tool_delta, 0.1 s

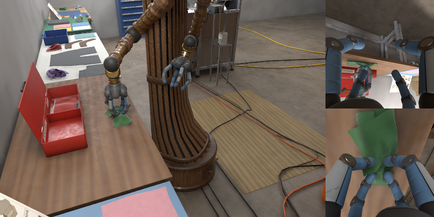R -275 705 1182, 0 100 0, 93 0 -36, 36, tips 0 -28 179, 28 0 179, 0 27 179, -28 0 179. L 50 640 1379, -38 81 -45, 91 42 -2, 99, tips 0 60 179, 59 0 179, 0 -59 179, -60 0 179. Base. Camera 1599, -2 51 86, 100 3 0

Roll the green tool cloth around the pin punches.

R499499500500500500510t500494500i507500500m500507500r494500500 L500500500500500500501t500500500i500500500m500500500r499500500 B500500500
